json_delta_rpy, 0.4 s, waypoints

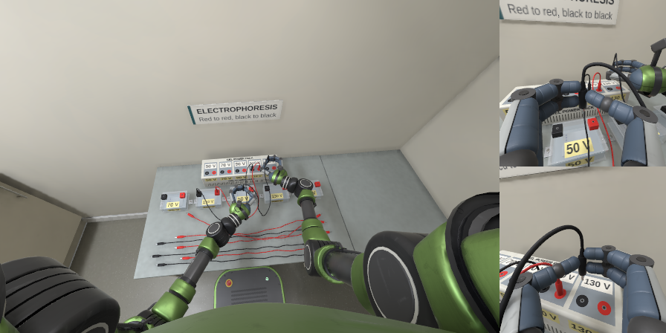R 653 -152 1008, 95 31 0, 31 -95 10, 6, tips 0 -12 128, 12 10 131, -12 11 131. L 496 -15 1023, 98 -21 0, -21 -97 -9, 6, tips 0 12 128, 12 -11 131, -12 -11 131. Base. Camera 103 -7 1789, 55 -5 -84, -9 -100 0

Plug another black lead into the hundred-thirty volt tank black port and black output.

{"right": {"position": {"x": -0.3, "y": -0.2, "z": -33.4}, "grip": 0.00, "thumb": {"thumb_x": 0.0, "thumb_y": 3.0, "thumb_z": -1.3}, "index": {"index_x": 0.0, "index_y": -2.9, "index_z": -1.5}, "middle": {"middle_x": 0.0, "middle_y": -3.8, "middle_z": -1.8}}, "left": {"position": {"x": -0.1, "y": -0.1, "z": -32.6}, "grip": 0.00, "thumb": {"thumb_x": 0.0, "thumb_y": -3.4, "thumb_z": -2.3}, "index": {"index_x": 0.0, "index_y": 3.7, "index_z": -2.0}, "middle": {"middle_x": 0.0, "middle_y": 3.8, "middle_z": -1.7}}, "base": {"forward": -0.1, "left": 0.0, "turn_left": 0.0}}
